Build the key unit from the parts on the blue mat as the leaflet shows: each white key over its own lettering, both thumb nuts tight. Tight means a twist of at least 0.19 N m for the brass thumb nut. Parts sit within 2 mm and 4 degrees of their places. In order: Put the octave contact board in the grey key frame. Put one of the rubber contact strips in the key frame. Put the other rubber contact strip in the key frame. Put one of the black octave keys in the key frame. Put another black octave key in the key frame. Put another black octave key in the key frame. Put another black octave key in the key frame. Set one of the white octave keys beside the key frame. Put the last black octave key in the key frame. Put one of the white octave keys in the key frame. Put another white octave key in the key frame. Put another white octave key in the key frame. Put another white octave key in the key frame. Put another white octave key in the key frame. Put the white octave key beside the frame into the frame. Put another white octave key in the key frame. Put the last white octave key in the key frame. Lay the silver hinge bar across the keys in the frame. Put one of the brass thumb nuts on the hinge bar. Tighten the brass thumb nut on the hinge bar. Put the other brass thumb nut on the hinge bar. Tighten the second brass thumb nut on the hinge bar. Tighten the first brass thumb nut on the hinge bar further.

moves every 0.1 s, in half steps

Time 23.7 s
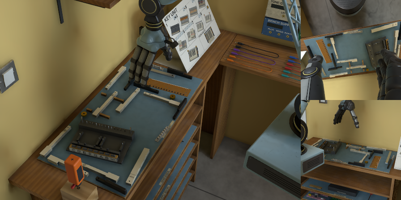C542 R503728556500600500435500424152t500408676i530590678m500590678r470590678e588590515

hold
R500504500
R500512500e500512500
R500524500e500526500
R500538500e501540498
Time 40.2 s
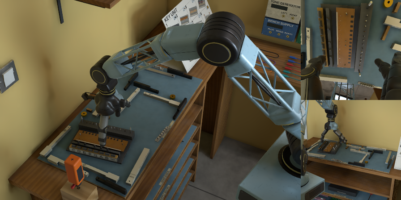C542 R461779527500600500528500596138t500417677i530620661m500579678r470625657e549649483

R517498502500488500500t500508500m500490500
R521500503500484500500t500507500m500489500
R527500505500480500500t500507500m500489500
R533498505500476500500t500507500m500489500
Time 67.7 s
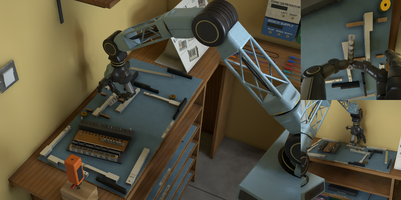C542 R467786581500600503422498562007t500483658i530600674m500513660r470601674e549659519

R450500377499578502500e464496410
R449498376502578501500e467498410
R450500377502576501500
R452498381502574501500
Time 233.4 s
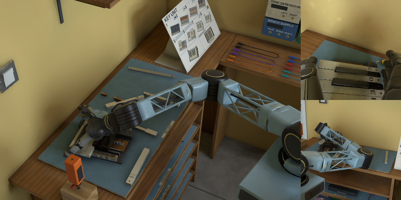C542 R427787525423558527524487596152t500395669i530603671m500603671r470602670e567770578

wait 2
R500498500e499484504
Re501468508
Re501456511
Re502458510
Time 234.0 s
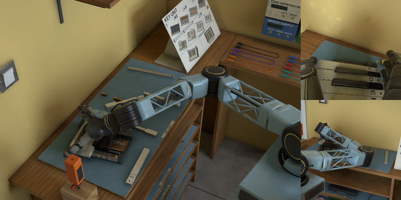C542 R427787525423558527524487596152t500395669i530603671m500603671r470602670e567765580

Re501458508
R501488498
R501476498
R501452498
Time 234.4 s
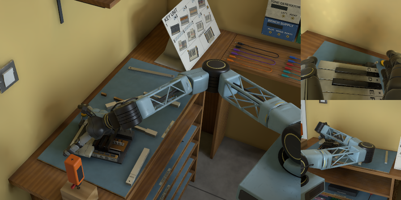C542 R427785525423558527524487596152t500395669i530603671m500603671r470602670e567758581

R500434500
R502420501501498498500
R505422504504496495500
R511440509512492492500
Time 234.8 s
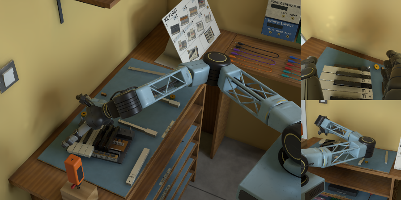C542 R427771525424559527523486596152t500395669i530603671m500603671r470602670e566748582

R518462513520486486500
R525484519530478478500e518444510
R532492525536472473500
R539498531546464468500
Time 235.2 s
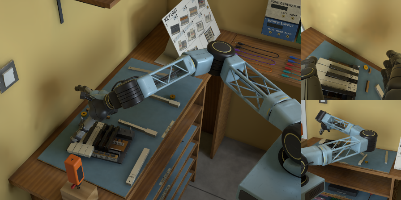C542 R432766529428563528506466594152t500395669i530603671m500603671r470602670e570736583

R547498538553456461500e540402511
R552498540556450456500e542402507
R553498543555446452500e543406503
R553498543552446452500e541410499
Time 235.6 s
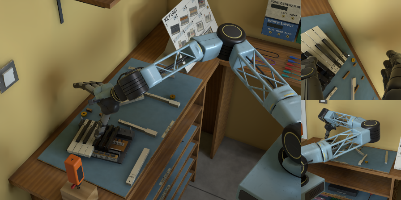C542 R442766537437571531464438570152t500395669i530603671m500603671r470602670e578717585

R551496542549446453500e538420496
R550498540548444454500e535428493
R550498540544444456500e531440492
R548498539539444455500e531444492
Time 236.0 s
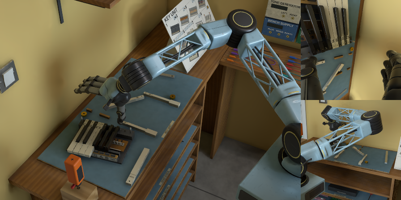C542 R453766545448579533425439526152t500395669i530603671m500603671r470602670e586702584

R548498539538444453500e528450492
R547498538537444455500e525454490
R547500538534444455500e525460493
R545500539531444455500e522464493
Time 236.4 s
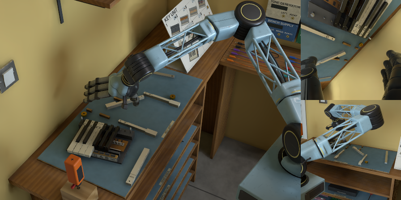C542 R463766553460584536409465479152t500395669i530603671m500603671r470602670e591693583

R544498538528442455500e521470494
R545498537527442454500e521474494
R547498538525442456500e521476494
R545498537522442456500e518478494
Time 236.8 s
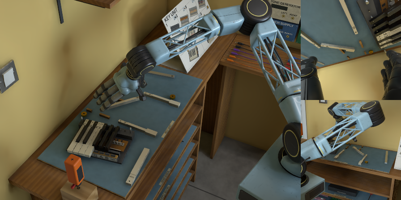C542 R472765560471588537420500439152t500395669i530603671m500603671r470602670e596687582

R545500536520442456500e515484497
R542500537518444455500e514474491
R542500537518442455500e512442471
R544498535515440455500e511412448
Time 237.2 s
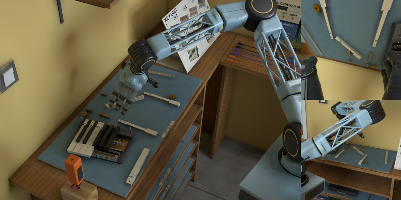C542 R481766568483590539456529415152t500395669i530603671m500603671r470602670e600681579

R546496535512440452500e509408441
R545498537509440453500e505424446
R544498535508442454500e504450461
R544498535505442454500e506472481
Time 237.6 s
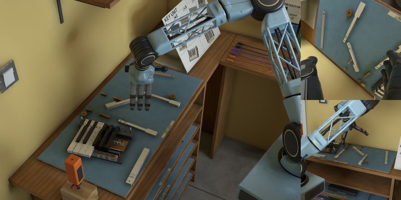C542 R491765575495591541506542409152t500395669i530603671m500603671r470602670e601666569

R544498535502442454500e503472479
R542500537502442454500e502478483
R542500534501442453500e502488489
R544500535498444453500e501494493
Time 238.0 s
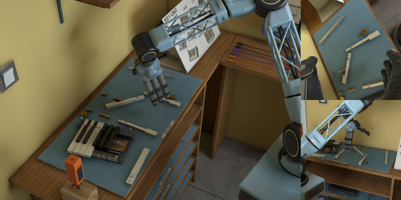C542 R500765582506590543554533422152t500395669i530603671m500603671r470602670e603662566

R544500538497444452500e499486486
R542502534495444454500
R538516530494450458500
R535538527495458464500
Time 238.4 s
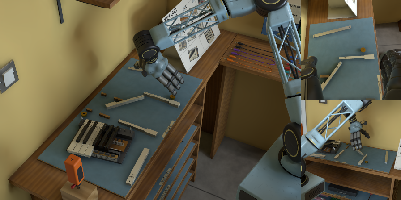C542 R507765588517588544583511446152t500395669i530603671m500603671r470602670e603661566

R527560521495468472500
R519576514497476479500e482542530
R511582509498486487500e481546531
R508576507498492493500e482542527
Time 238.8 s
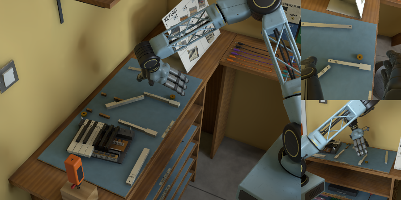C542 R513780592524586545594492466152t500395669i530603671m500603671r470602670e600669571

R502556501e486528517
R501534498e491518511
R500514500e496508505
hold
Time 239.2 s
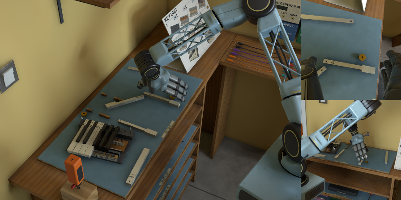C542 R513788592524586545594491467152t500395669i530603671m500603671r470602670e597673573

R500500500
hold
hold
R501504498
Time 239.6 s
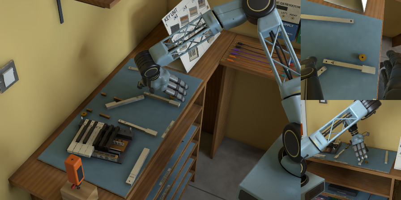C542 R513788592524586545594491467152t500395669i530603671m500603671r470602670e597673573

R501512498498502499500
R501522498
R501530498498502499500
R501530498
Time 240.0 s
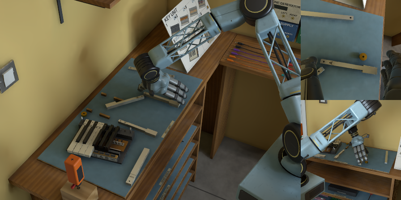C542 R514793592525586544593490466152t500395669i530603671m500603671r470602670e596675574

R498524499
R498514499
hold
hold
hold
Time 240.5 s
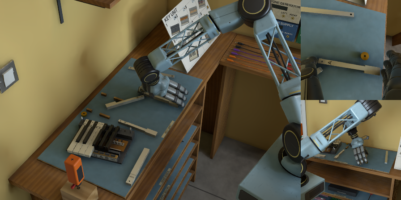C542 R513796592525586544593490466152t500395669i530603671m500603671r470602670e595677575

Rt500503502i500495503m500497502r500499501
Rt500505503i500493504m500495503r500497502
Rt500505503i500493504m500495503r500496503
Rt500505503m500496503r500496503
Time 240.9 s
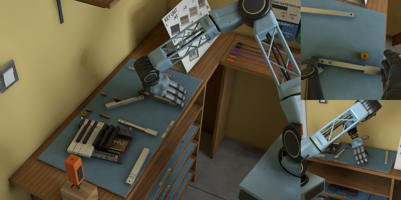C542 R513795592525586544593490466152t500398670i530597674m500599673r470600672e595677575

R502500501m500497502r500496503
Rt500501500m500501499r500500499
Rt500503501i500499500m500500499r500499500
hold
Rr500498501
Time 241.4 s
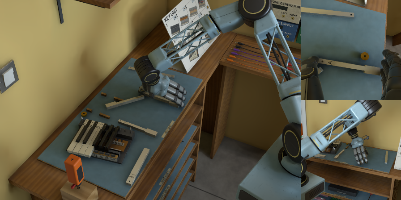C542 R513795592525586544594491466152t500399671i530595675m500597674r470600672e595676575

hold
hold
R500488500e504500501
R498474499498502499500e507492498
R492450488499506502500e505480488
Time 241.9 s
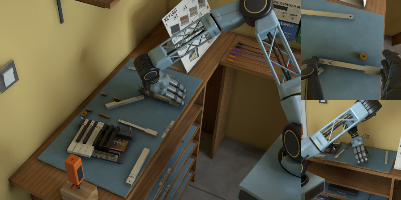C542 R513793592525587543593490466152t500400671i530595675m500597673r470600672e596676575

R480432474497514503500e499472480
R466426454495524506500t500501501e483476474
R452434437493534508500e463484473
R437456414493546508500e439500473
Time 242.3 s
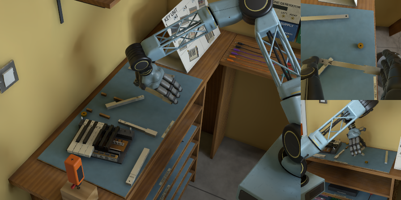C542 R506779582528589536586493449152t500400671i530595675m500597673r470600672e593671570

R426476399492554506500e419516475
R420494391492560506500e409528474
R420498391493560505500e407532470
R420500388496560502500e407534464
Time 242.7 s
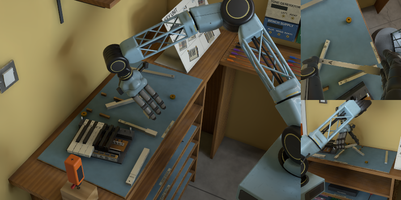C542 R490777560536592518558493419152t500400671i530595675m500597673r470600672e576675565

R420502388496560499500e407538461
R420502388495562496500e408540457
R423502388497562495500r500497501e409542453
R424502392499558492500e413544448
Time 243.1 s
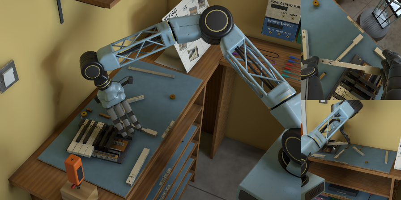C542 R474777537543590500519491402152t500400671i530595675m500597673r470599672e557683556

R429502396499554489500e417546446
R438508412499548489500e428544451
R448514429501538490500e442542460
R467516450501526493500r500498502e460532473
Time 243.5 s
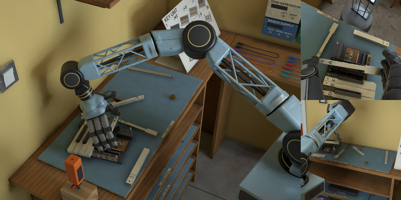C542 R462778520548587487487492401152t500400671i530595675m500597673r470599672e542692546

R479514469501516496500
R492508488r500497502
hold
R500500500499500502500i500500501m500500501
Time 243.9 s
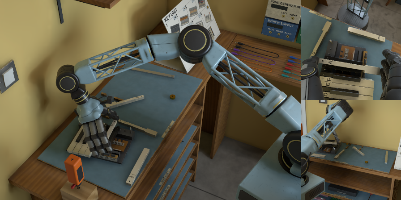C542 R460780517548586485483492402152t500400671i530595675m500597673r470599673e539695543

hold
Ri500499501
R500498500497500497500t500503502i500498501m500498501r500496502
R496498502494498492500
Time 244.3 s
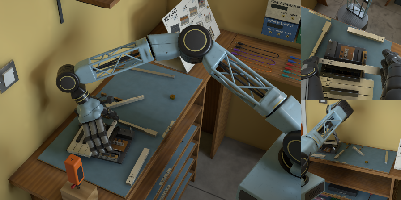C542 R460780517549586483482491402152t500400671i530594676m500597675r470599673e539695544

R496502502494498489500i500498501
R497508500t500504502i500498501m500498501r500495502
R500512500
R502518501r500495503
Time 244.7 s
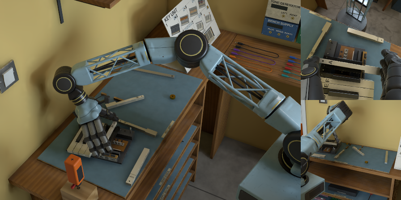C542 R460781517552583482483489402152t500400672i530592677m500595675r470599673e536699542

R500526500
R500528500
R500522500
R500516500
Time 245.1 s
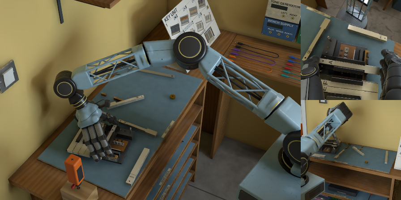C542 R460786517553583482483490402152t500401672i530592677m500595675r470599674e535701543

R500508500
Rr500495502
R500500500t500502501
hold
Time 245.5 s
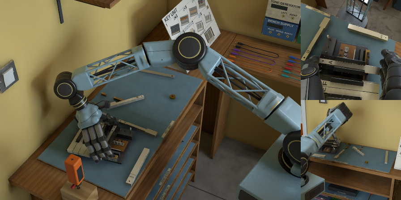C542 R460787517553583482483490402152t500400672i530592677m500595675r470599674e535702543

hold
Rt500502501r500498501
Rt500501500r500501500
Rt500499500i500501500m500501500
Rt500499499i500501499m500501499r500501499
Rt500499499i500502499m500502499
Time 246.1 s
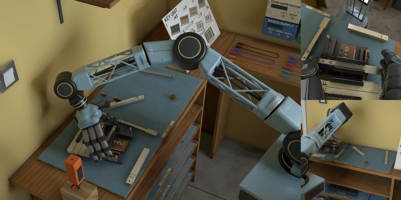C542 R460787517553583482483490402152t500399671i530593677m500595675r470600673e535702543

Rt500499499r500501499
Rt500495497i500506497m500506497r500505497
Ri500509494m500506496r500504497
Rr500502498
Rm500503498
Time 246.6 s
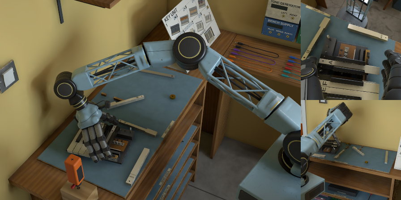C542 R460787517553583482483490402152t500395669i530601672m500601672r470604670e535702543

hold
hold
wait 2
R502492501499498502500
R506482505500494503500
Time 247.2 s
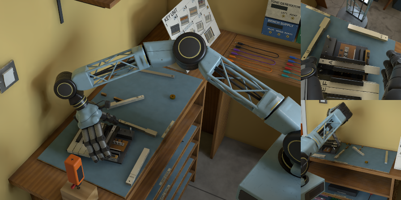C542 R460787517553583482483490402152t500395668i530603670m500603671r470603670e535701543

R515474516499480507500
R527474526497464513500
R541480541497444519500e552448535
R550488552499428520500e562444541
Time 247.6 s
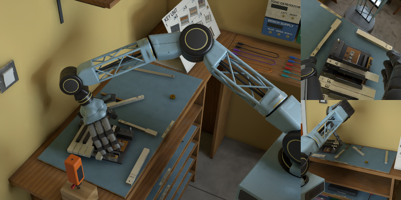C542 R465782522548587492507487401152t500395668i530603670m500603671r470603670e542693547

R556494557501418517500e567444539
R558498558504414511500e566446534
R558498558506414505500e566450528
R558500558508416499500e561454524
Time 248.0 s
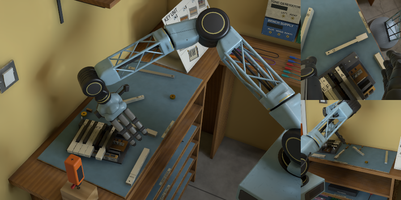C542 R475782533538591516556491418152t500395668i530603670m500603671r470603670e555683554

R556512554511422494500e551464520
R550524546511430491500e541476517
R536530534509448492500e525488511
R523526522507468492500e512496508
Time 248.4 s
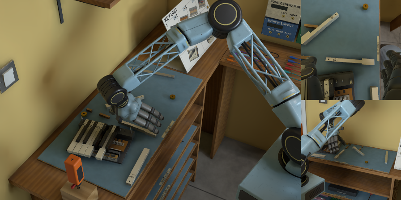C542 R486786544526588541591492460152t500395668i530603670m500603671r470603670e564677558

R511514512504486495500e503500503
hold
hold
hold
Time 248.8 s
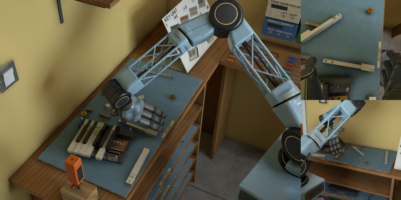C542 R487788546525586544593490466152t500395668i530603670m500603671r470603670e565677558

hold
R500508500502500501500
R502516501
R502528501502502501500
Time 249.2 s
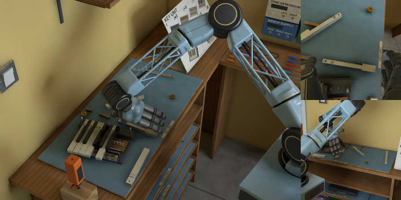C542 R487790546525586544593491465152t500395668i530603670m500603671r470603670e564678558

R502534501
R500534500
R500524500
R501512498
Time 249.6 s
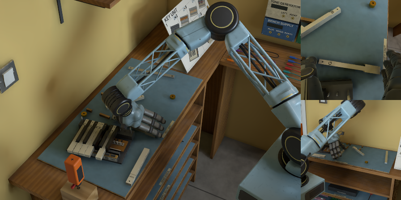C542 R487795546525586544593491464152t500395668i530603670m500603671r470603670e562680558

hold
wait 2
Rt500506504i500497502m500496503r500496503
Rt500507504i500496503m500494503r500495503
Rt500507505i500496503m500494504r500495504
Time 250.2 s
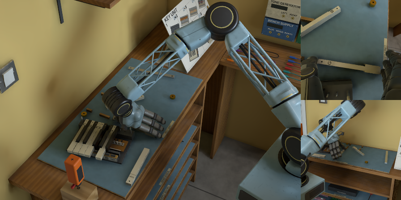C542 R487796546525586544593491465152t500397670i530602671m500601672r470602671e562681558

Rt500505503i500496503m500496503r500495504
Rt500502501i500499500m500501500r500499501
Rt500504501m500500499r500498500
Rt500502501m500501499
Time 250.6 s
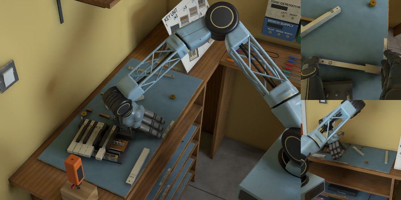C542 R487796546525586544593492465152t500400671i530598673m500597674r470601673e562680558

Rt500506503i500497502m500497501r500494503
R500500500500500500500r500494503
hold
hold
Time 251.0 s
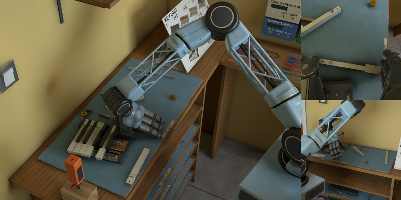C542 R487796546524586544593492465152t500400672i530596675m500595675r470600673e562680558

R500488500m500499501r500494503e505498504
R500472497499502502500e509490502
R503448484496514505500e515476495
R505432467495530506500e516468488
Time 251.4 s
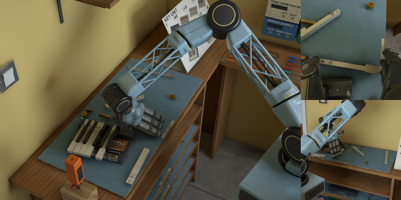C542 R487791545525587543592493462152t500401672i530595675m500594676r470600673e564678559

R499426443492552509500e506472481
R488434429490570512500e494482479
R469456426489584509500e472502478
R451476431489588504500e450524478
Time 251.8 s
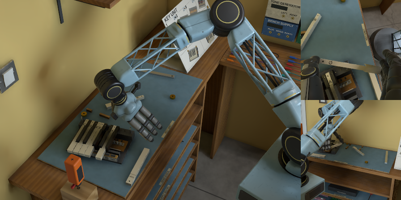C542 R485778532533591525568496426152t500401672i530595675m500594676r470601673e563674554

R425494440491590498500e429548472
R407500451494590492500e415564466
R398506465498582487500e408578460
R398512477499570486500
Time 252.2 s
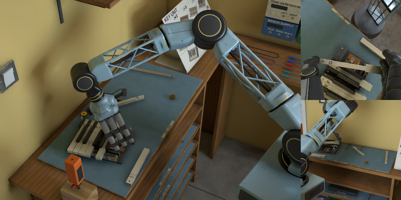C542 R471777522542591501520491402152t500401672i530595675m500594676r470601673e548685548

R412518485501554487500
R431518491501538490500
R459514496501522493500
Rt500504502r500493504
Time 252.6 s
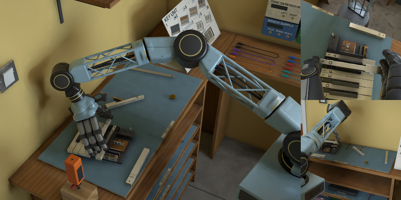C542 R454780519548586484484491402152t500401672i530595675m500594676r470601673e534699540

R497502500
hold
hold
R497502503498500499500
